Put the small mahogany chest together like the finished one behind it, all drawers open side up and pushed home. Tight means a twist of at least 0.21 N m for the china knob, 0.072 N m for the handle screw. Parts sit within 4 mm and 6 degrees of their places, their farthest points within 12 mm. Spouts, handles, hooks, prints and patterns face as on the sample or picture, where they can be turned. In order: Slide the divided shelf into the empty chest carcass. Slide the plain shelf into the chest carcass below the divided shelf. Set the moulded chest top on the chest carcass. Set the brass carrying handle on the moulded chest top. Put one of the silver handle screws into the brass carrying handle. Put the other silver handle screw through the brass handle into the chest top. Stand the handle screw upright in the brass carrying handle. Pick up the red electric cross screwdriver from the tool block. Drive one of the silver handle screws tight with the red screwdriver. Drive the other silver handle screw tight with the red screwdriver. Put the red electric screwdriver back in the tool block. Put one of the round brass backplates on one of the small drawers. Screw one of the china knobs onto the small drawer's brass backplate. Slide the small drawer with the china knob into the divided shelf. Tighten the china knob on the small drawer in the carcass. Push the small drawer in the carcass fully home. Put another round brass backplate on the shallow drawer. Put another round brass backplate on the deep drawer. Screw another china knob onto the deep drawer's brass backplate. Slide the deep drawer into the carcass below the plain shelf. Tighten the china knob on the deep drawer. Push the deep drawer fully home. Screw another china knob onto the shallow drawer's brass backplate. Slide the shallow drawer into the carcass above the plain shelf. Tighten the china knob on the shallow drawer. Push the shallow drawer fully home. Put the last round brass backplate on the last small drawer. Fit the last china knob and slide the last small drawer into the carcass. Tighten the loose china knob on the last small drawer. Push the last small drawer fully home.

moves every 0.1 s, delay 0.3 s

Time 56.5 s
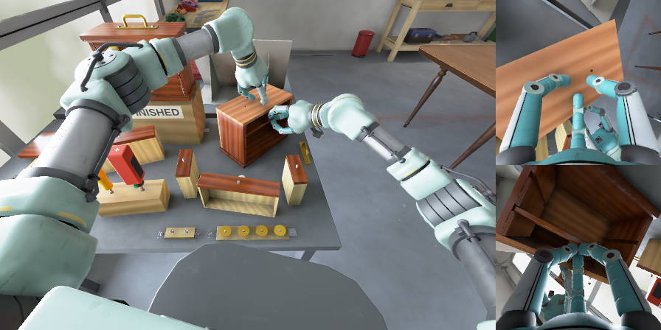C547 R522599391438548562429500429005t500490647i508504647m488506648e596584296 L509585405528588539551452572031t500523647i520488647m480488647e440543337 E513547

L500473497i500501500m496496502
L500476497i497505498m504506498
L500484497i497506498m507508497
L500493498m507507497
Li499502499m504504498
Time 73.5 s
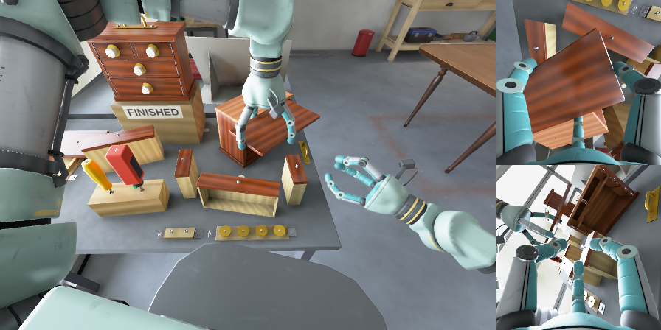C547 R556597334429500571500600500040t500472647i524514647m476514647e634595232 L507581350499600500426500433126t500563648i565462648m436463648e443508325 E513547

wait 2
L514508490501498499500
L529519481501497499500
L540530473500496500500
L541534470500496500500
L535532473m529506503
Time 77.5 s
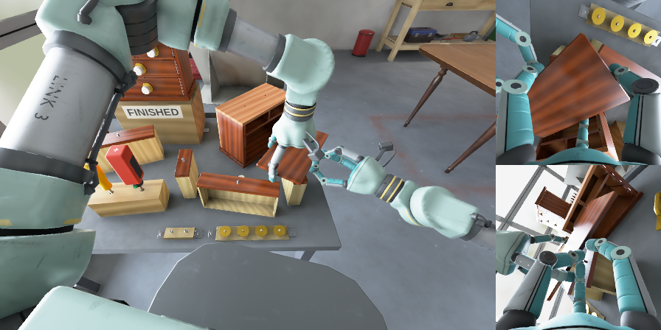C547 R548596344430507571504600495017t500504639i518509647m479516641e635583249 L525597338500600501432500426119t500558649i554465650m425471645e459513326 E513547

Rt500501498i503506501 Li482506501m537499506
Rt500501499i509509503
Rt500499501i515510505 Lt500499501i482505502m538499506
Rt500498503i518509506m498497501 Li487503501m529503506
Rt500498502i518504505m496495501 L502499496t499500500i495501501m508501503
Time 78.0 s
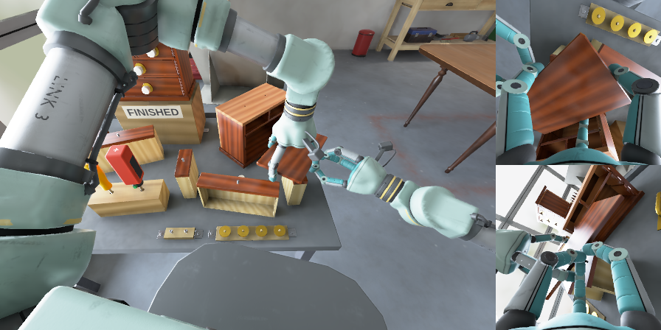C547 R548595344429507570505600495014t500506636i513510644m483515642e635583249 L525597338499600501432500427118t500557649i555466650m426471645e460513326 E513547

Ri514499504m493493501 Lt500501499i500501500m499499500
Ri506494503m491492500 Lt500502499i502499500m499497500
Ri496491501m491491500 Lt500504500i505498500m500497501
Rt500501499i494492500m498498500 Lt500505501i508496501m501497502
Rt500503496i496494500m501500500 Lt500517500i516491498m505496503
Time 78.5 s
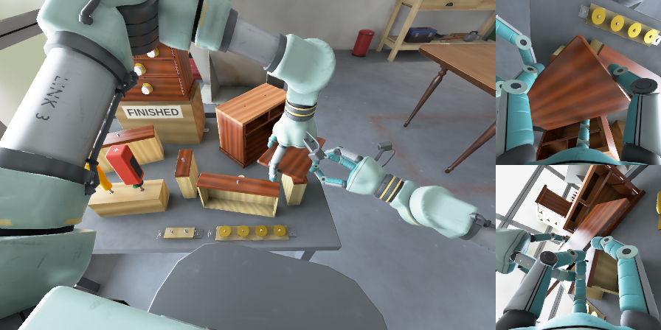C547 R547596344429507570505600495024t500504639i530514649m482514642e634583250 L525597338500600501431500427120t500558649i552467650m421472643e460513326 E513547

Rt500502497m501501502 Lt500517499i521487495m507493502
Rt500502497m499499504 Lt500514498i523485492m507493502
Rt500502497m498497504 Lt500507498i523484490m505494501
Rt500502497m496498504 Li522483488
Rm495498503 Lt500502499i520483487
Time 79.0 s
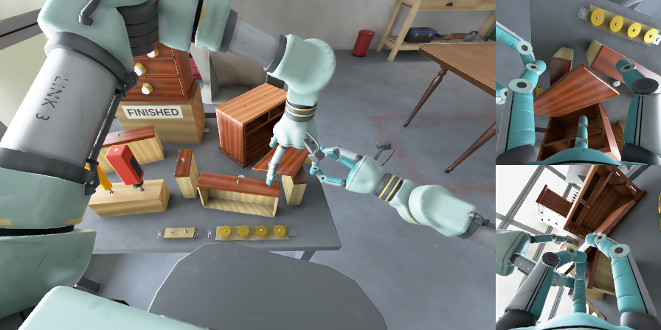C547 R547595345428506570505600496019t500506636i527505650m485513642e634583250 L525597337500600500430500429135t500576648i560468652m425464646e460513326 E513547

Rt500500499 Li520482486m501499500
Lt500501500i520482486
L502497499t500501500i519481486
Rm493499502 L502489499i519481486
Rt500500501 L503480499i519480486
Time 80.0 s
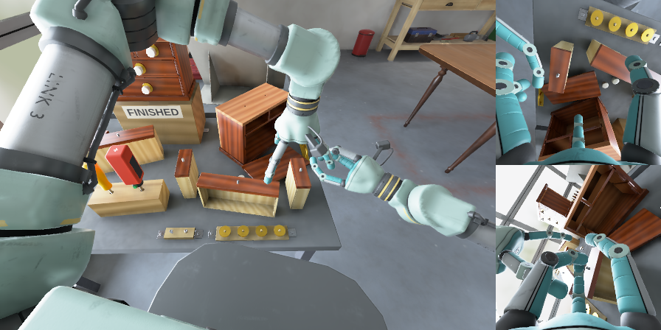C547 R546595344428506569504600496021t500508633i527505650m483510646e634583250 L526590337500600500430500429142t500582647i586446636m429459647e459510324 E513547

hold
Li498502501
hold
R502495501500499496500
R508488506500496490500
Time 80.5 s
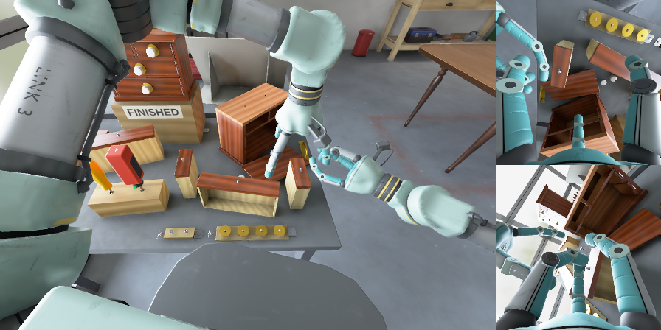C547 R546595344428506570504600495021t500508630i527505650m482510646e634583250 L526588337500600500430500429142t500582647i571459647m429459647e459508324 E513547

R513482510503492482500
R514480511507486476500
R512483508511482472500t500500501
R509486506515480470500
R507488503517478471500t500500501
R505489501519477472500t500500501
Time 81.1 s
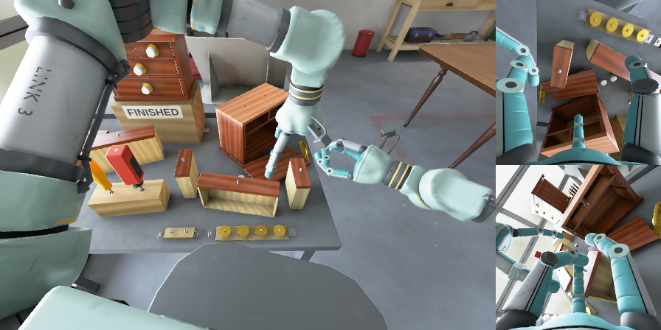C547 R551590348423520561528596504021t500508631i527505650m482510646e636570254 L526588337500600500430500429142t500582647i571459647m429459647e459508324 E513547

R504490499520476474500
R503491497521476476500t500499501
R502492496522475477500t500499502
R502492495522475478500t500500501
R502493494523474479500t500501498
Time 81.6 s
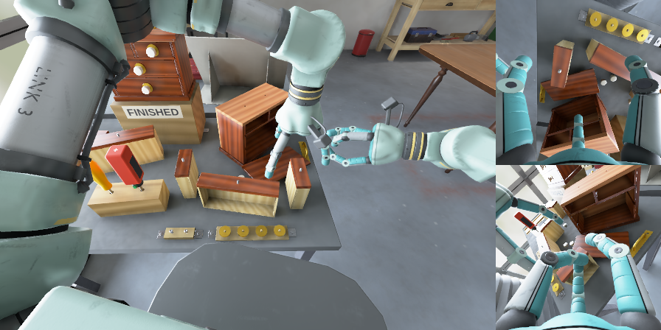C547 R554587348418538542555572542021t500508632i527505650m482510646e634566260 L526588337500600500430500429142t500582647i571459647m429459647e459508324 E513547

R503493494523474480500
R502493493524473481500e492491516
R502492492523472482500t500500499
R502493491523472483500
R502493491523472484500
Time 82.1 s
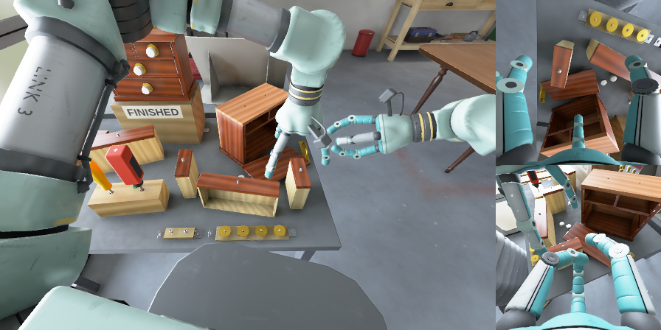C547 R555585346418551528550539577021t500508631i527505650m482510646e631564266 L525588337500600500430500429142t500582647i571459647m429459647e459508324 E513547

R502493491524472485500
R502493490524471485500
R501493490524470486500
R501493490523470486500
R501493490523470487500t500500501
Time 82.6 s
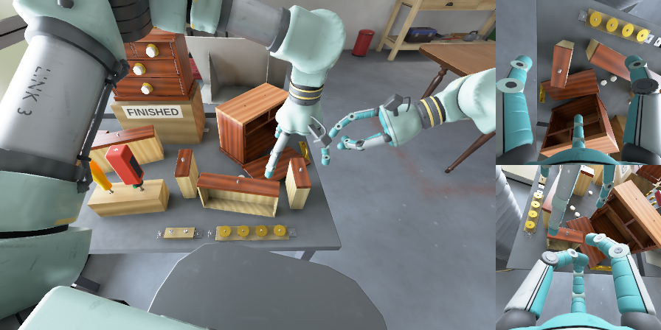C547 R557583342423563515518499598022t500509631i527505650m482510646e629561270 L526588337500600500430500429142t500582647i571459647m429459647e459508324 E513547

R501493489522469487500
R502493488522469488500t500500501
R501493488522469488500t500500501
R501493488522468488500t500499502
R500493488521468488500
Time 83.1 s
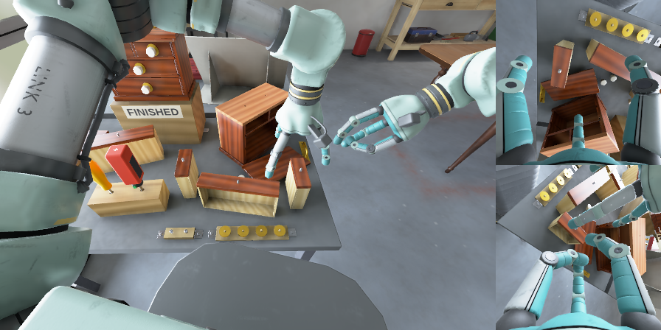C548 R558580337433574505467465588021t500508632i527505650m482510646e626559274 L526588337500600500430500429142t500582647i571459647m429459647e459508323 E513547

R501492488521468488500
R501492488520468488500t500501498
R500492487520467488500t500501497
R499492487519467488500
R499492487519467488500
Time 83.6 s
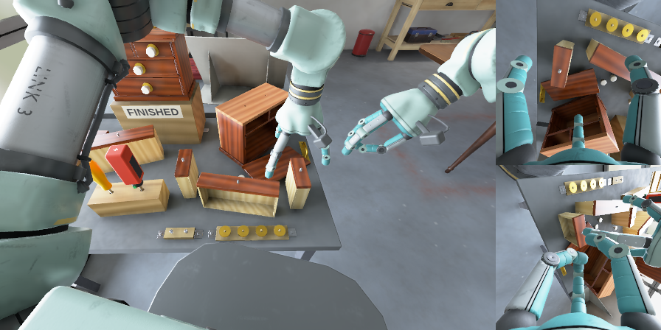C548 R560578332446584502427452549021t500508633i527505650m482510646e625556276 L526588337500600500430500429142t500582647i571459647m429459647e459508323 E513547

R499491487519467487500t500500499
R499491487518467487500
R499491486518466486500
R498491486517467485500
R497490485516467484500t500500501e494493507
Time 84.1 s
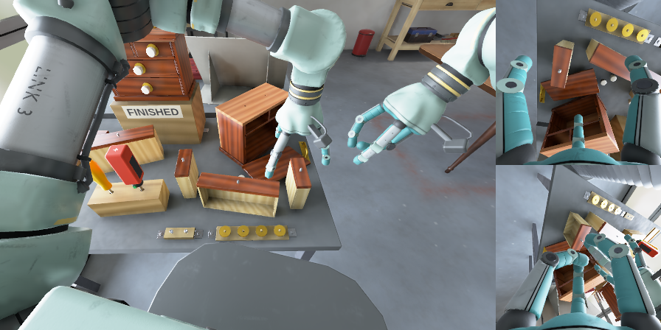C548 R560576328459591503409459501022t500509630i527505650m482510646e624553278 L526588337500600500430500429142t500582647i571459647m429459647e459508324 E513547

R496489485516467483500e494492507
R495489484516468482500t500500501e496486504
R493490483516469482500t500500501e498478500
R490491481516470481500e498474499
R488494479516473483500t500499501
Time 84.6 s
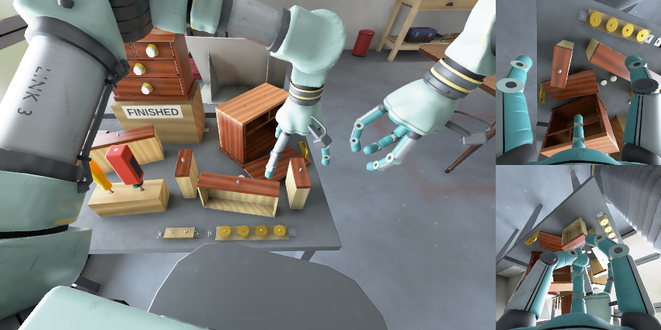C547 R560573322477597511415485449021t500508631i527505650m482510646e622549280 L526588337500600500430500429142t500582647i571459647m429459647e459508324 E513547

R485497479515479488500t500499502
R486500483511486493500
R491500489506492497500
R496500495t500501498
Rt500501497
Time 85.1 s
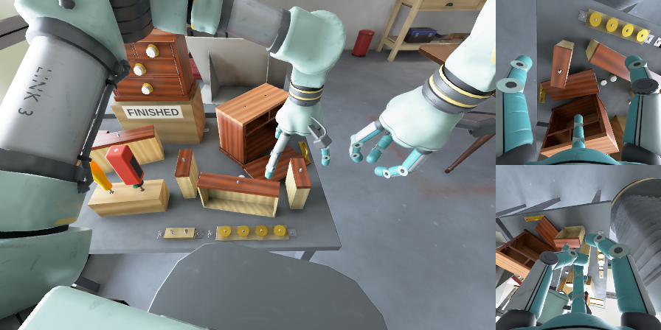C547 R557570315493596528441518421021t500507633i527505650m482510646e621542279 L526588337500600500430500429142t500582647i571459647m429459647e459509324 E513547

hold
hold
B500499499
B500493491
B500481477
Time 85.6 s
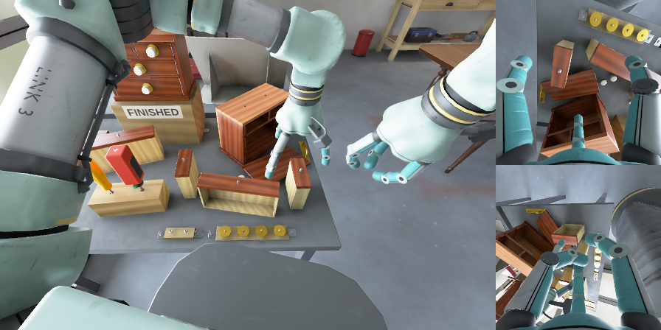C547 R555571313493595531445522419021t500508631i527505650m482510646e621542279 L526588337500600500430500429142t500582647i571459647m429459647e459509324 E513547

B500466459
B500453445
R508500497 B499445434
Rt500500501 B498441429
B498441429
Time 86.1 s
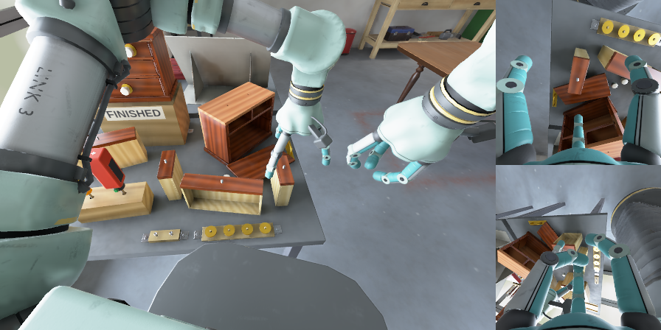C548 R557571313493595530445522419021t500508631i527505650m482510646e619542281 L527588337500600500430500429142t500582647i571459647m429459647e457508323 E513547

Rt500500501 B499446435
Rt500500501 B499455445
Rt500499501 B499467458
Rt500499502 B500480475
Rt500500501
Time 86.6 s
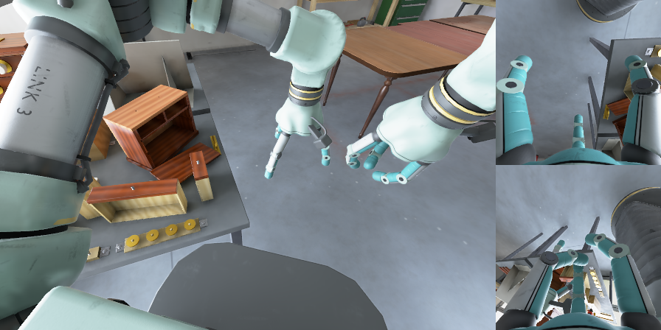C547 R554571313493595531445522419021t500508632i527505650m482510646e616542282 L525588337499600501430500429142t500582647i571459647m429459647e454508324 E513547

Rt500501498
hold
hold
Rt500500499
hold
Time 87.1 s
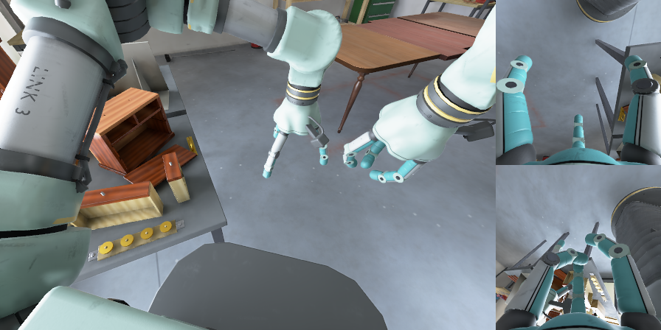C548 R554571314493595530445522419021t500508632i527505650m482510646e621542280 L525588337500600500430500429142t500582647i571459647m429459647e459509324 E513547

hold
hold
hold
hold
hold
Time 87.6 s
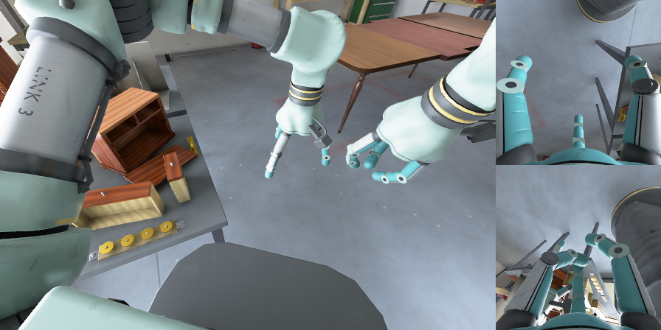C547 R555571313493595531445522419022t500509631i527505650m482510646e621542280 L526588337500600500430500429142t500582647i571459647m429459647e459509324 E513547

Rt500500501
L499499500t500497500i498501500m502501500
Rt500500501 L494501512500497500500t500495502i493504503m507504503
Rt500499501 L488504526500493500500t500498500i498501500m501501500
Rt500499502 L476509543499486500500t500495501i493504502m507504502
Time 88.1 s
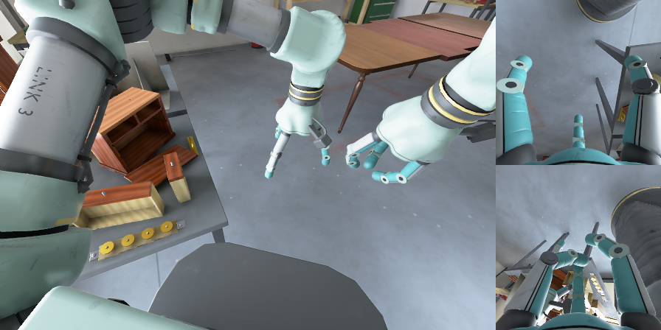C547 R555571313493595531445522419021t500508631i527505650m482510646e621542280 L526588337500600500430500429142t500581647i570459647m430459647e459508324 E513547

L465513553499481499500t500501499i502499499m498499499e476527516
L453516556499477499500e468530517
Rt500501498 L444518555499476500500e462534517
Rt500501497 L438519551499475500500i502499499m498499499e461532514
L435520547499474500500e462530511
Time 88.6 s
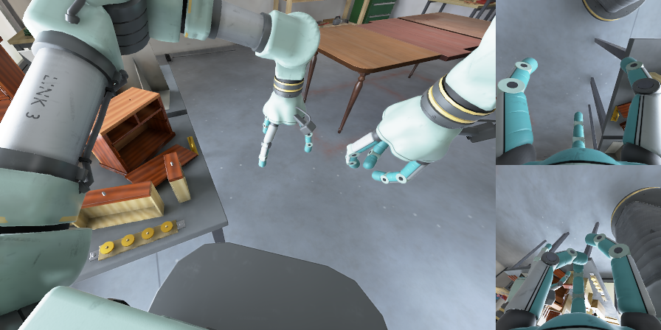C548 R555571313493595530445522419021t500507634i527505650m482510646e621542279 L514593356500600499448499414141t500579647i568461647m432461648e452515328 E513547

L433521543499473500500e462528507
L432522539499473501500e462530505
L430522535499473501500e464528503
L428523531499473501500
L426524527499473501500e466529500
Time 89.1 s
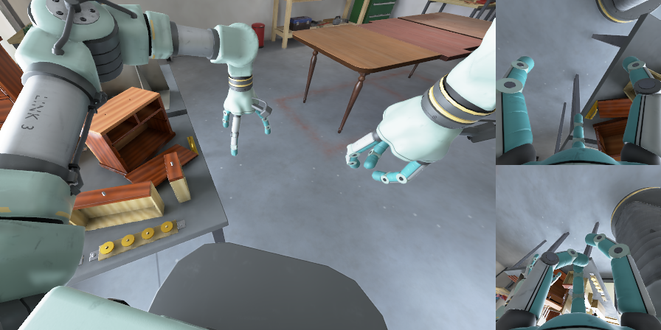C548 R555571313493595531445522419021t500508631i527505650m482510646e621542279 L490601374501600497480497402142t500579647i569460647m431460647e435527332 E513547

L425524523499472501500e466529498
L425526517498472501500
Rt500500501 L424527512498472501500
L426528503498474501500
Rt500500501 L430528494499475502500
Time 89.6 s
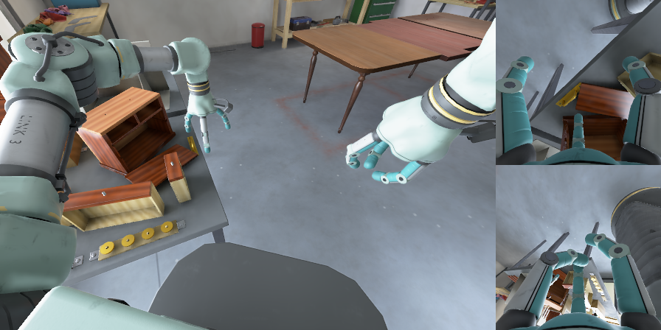C548 R555571313493595531445522419021t500508631i527505650m482510646e621542279 L459612386501600495520495402142t500579647i569460647m431460647e419538331 E513547

Rt500500501 L443525486499480502500
Rt500499501 L458519482499485501500e469514485
Rt500499502 L476511485500491501500e480512491
Rt500500501 L489505491
Rt500501498
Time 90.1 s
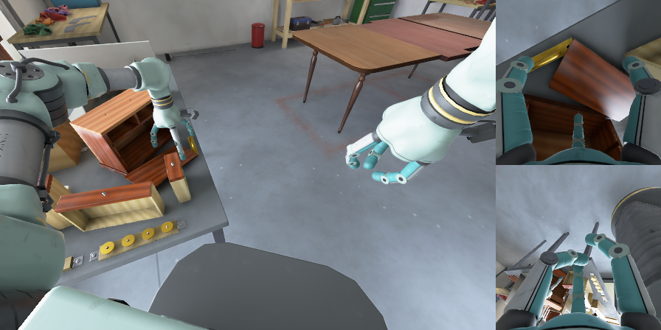C548 R555571313493595530445522419021t500508633i527505650m482510646e622542279 L432623384502600493551493414142t500579647i569460647m431460647e404545325 E513547

L500498499500500500500
L501498499
Rt500500499
hold
hold
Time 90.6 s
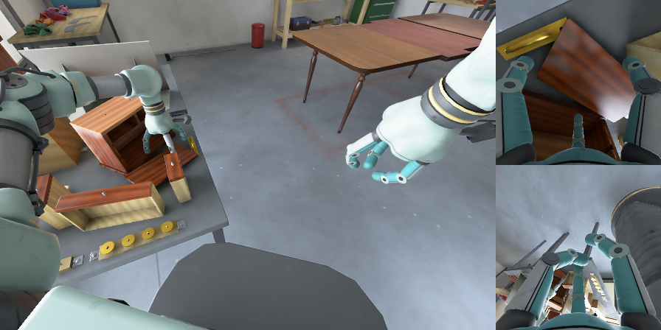C548 R555571313493595530445522419022t500509631i527505650m482510646e621542279 L429625382502600493555493417142t500579647i569460647m431460647e400547324 E513547

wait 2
L502498498
hold
Rt500500501
hold
Rt500500501
Rt500499501
Rt500499502
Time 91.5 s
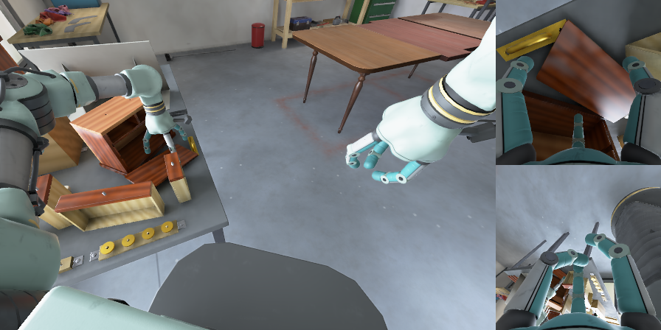C548 R555571313493595530445522419021t500508632i527505650m482510646e622542279 L430625382502600493555493416142t500579647i569460647m431460647e400547324 E513547

L500503498
L500512497
Rt500501498 L500520496
Rt500501497 L500524496500499500500
L500519497
L501511498
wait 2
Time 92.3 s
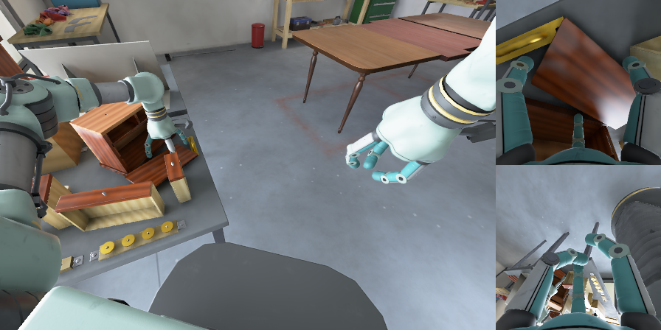C548 R555571313493595530445522419021t500508631i527505650m482510646e622542279 L429632381502600493555493417142t500579647i569460647m431460647e401551324 E513547

hold
Lt500496500i497502500m503501500
Lt500495500i496502500m504502500
Lt500495500i496502500m504502500
Rt500500501 Lt500501500i496502500m499500500
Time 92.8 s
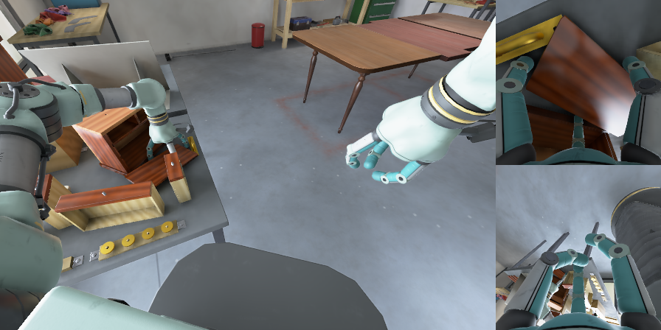C548 R555571313493595530445522419021t500508631i527505650m482510646e622542279 L430634381502600493555493417142t500579647i569460647m431460647e401552324 E513547

Lt500496502i493504503m507505503
Rt500500501 Lt500488503i485509504m517511504
Rt500500501 Lt500480503i477514504m526516504
Rt500499501 Lt500480503m523515503
Rt500499502 Lm519516503
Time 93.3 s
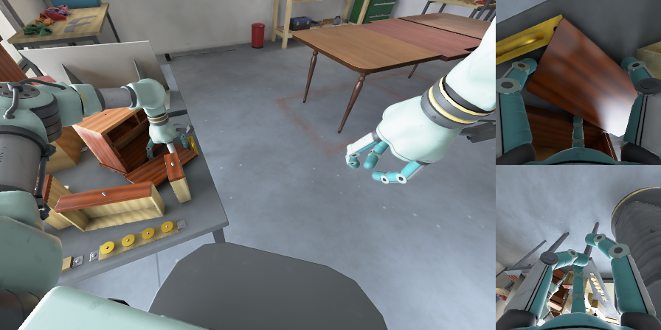C548 R555571313493595530445522419021t500508632i527505650m482510646e622542279 L430634381502600493555493417135t500576647i564463647m434461647e401552324 E513547

Rt500500501 L499500498499500501500i481513502m518518503
Rt500501498 Li482513502m517518503
hold
Li483513502m517519503
Rt500500499 L500500498
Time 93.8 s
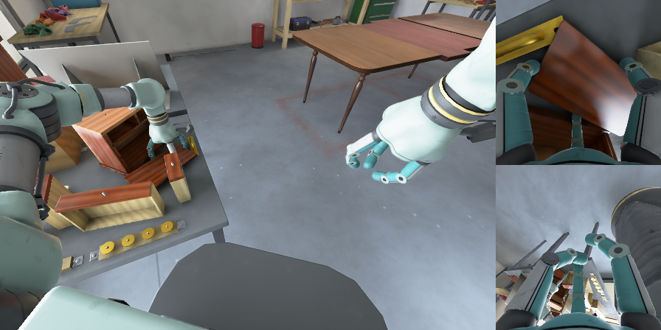C547 R555571313493595531445522419021t500508634i527505650m482510646e622542280 L430633381502600493555493417129t500575647i560464648m439461648e400551324 E513547

hold
L500495498t500481503i484514502m516520503
L500487498
L500475499
L501463499i487512502m518519503
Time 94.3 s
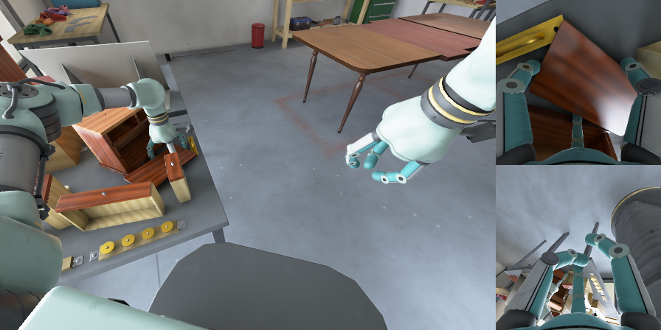C547 R555571313493595530445522419022t500509631i527505650m482510646e622542280 L429633381502600493555493417129t500576647i560465648m438462648e400551324 E513547

L501455499
Rt500500501 L501450498
L501448498m517520503
Rt500500501 L501447499
Rt500499501 L509451498
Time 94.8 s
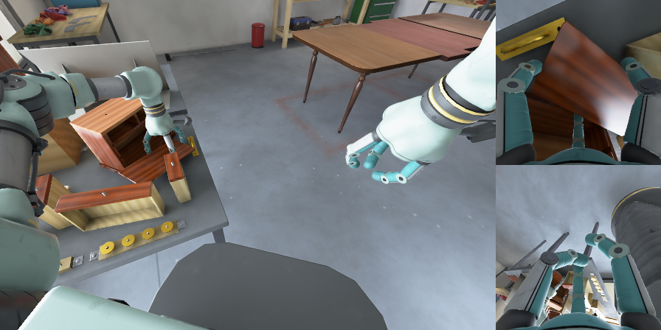C548 R555571313493595530445522419022t500509631i527505650m482510646e622542279 L429620381501600493555493417129t500577647i559467649m437464648e399544323 E513547

Rt500499502 L525459497i489511502m518520503e517475504
L542470495
L555480493
Rt500501498 L560487493
Rt500501497 L562491492t499479503i489509501m518521502
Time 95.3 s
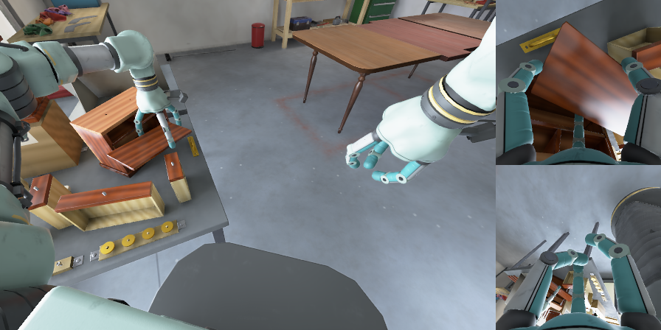C548 R555571313493595530445522419021t500507633i527505650m482510646e622542279 L434603381502600493555493417129t500577647i559468649m436465648e403534322 E513547

L562493493
L563495492
L563496492t499479504i490508502
L563496492t499478504
L562496493t499478504i491508502
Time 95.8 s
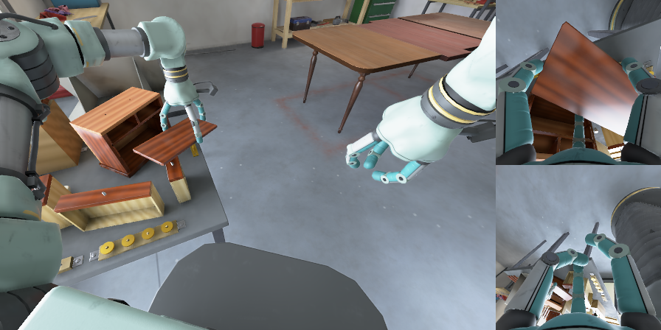C548 R555571313493595530445522419021t500508631i527505650m482510646e621542279 L458598379501600492555493417129t500577647i559469649m435465648e416529328 E513547

L562497493t499478504i491507501
L562498493t499478504e550507510
L562498492t499478504m519521503e552509509
Rt500500501 L562497492t498478504i492507501
L561498492t498478504
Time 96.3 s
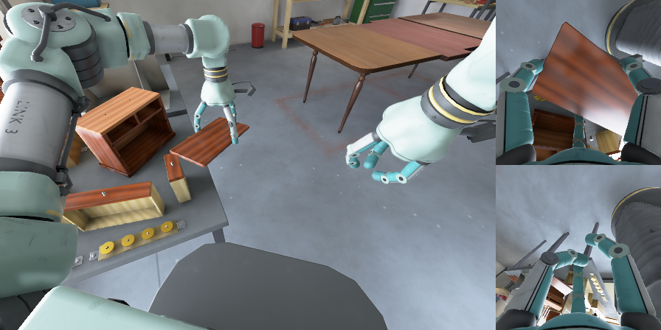C548 R555571313493595530445522419021t500508631i527505650m482510646e621542279 L485597376501600492555493417129t500577647i559468649m435465647e435528332 E513547

Rt500500501 L562498493t498478504
Rt500500501 L562498493t498478503m520521503e560519499
Rt500499501 L562498493t498478503i493507501e561525496
Rt500499502 L560498493t498478503e562528492
Rt500500501 L556499493t498478503e564527487
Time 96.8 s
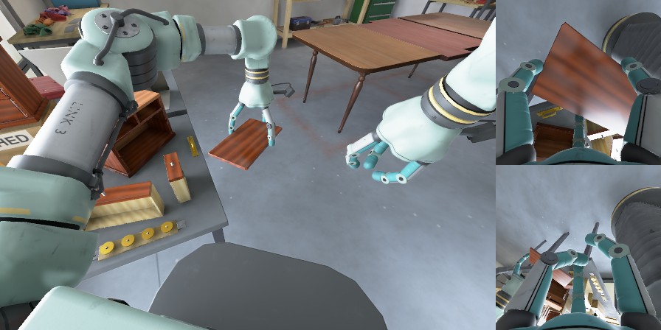C548 R555571313493595531445522419021t500508632i527505650m482510646e621542279 L511597373501600492555493417129t500576647i559468649m435465648e458531333 E513547

Rt500501498 L547498493t498478503e561525485
L534498494t498479503
L518499496t498478503i493506501
Rt500500499 Lt498478503
Lt498478504
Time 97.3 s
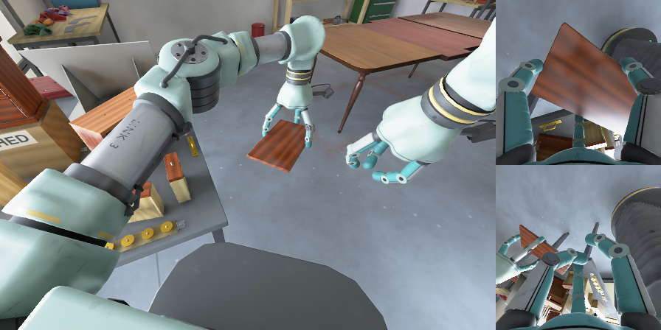C548 R555571313493595531445522419021t500508632i527505650m482510646e621542279 L535597371501600492555493417129t500576647i559469649m435465647e482541329 E513547

Lt498478503
Lt498478503
Lt498478503
Lt498478503i493505501
L497498497t498478503
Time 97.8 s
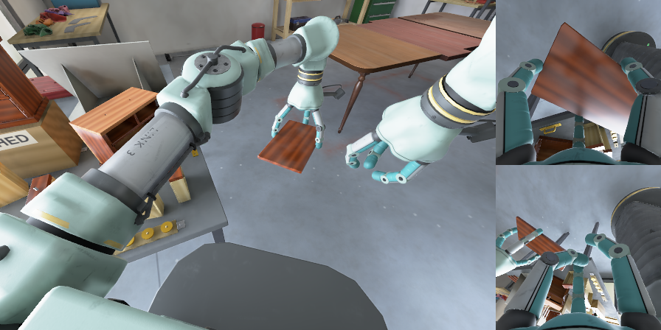C548 R555571313493595531445522419022t500509631i527505650m482510646e621542279 L538597371501600492555493417129t500576647i559469649m435464647e485541328 E513547

Rt500500501 L495498497t498479503
Lt498479503
Rt500500501 Lt498479503
Rt500499501 Lt498479503
Rt500499502 Lt498479503
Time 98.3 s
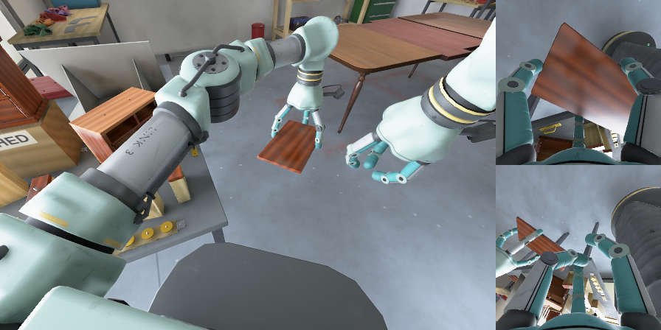C548 R555571313493595531445522419021t500508632i527505650m482510646e621542279 L538597371501600493555493417129t500576647i559468649m435464647e483541329 E513547

Lt498479503
Lt498479503
Rt500501498 Lt498479503 B501499504
Rt500501497 Lt498479503 B503498514
Lt498479503 B505496528
Lt498479503i493505501 B508495542
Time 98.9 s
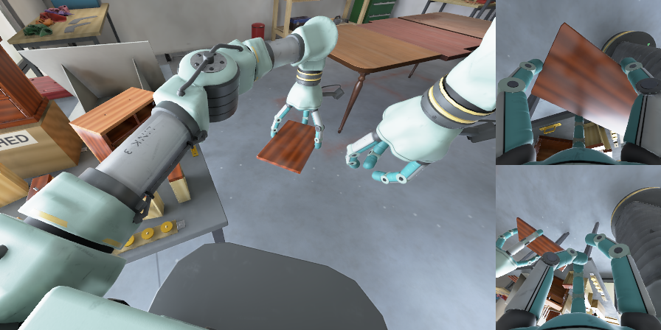C547 R555571313493595531445522419021t500508633i527505650m482510646e621542280 L538597371501600493555493417129t500576647i559468649m435464647e483541329 E513547

Lt498479503 B510493554
Lt498479503 B512492564
Lt498479503i494504501m521521503 B514490572
Lt498479503 B515490577
Lt498479503 B515490580
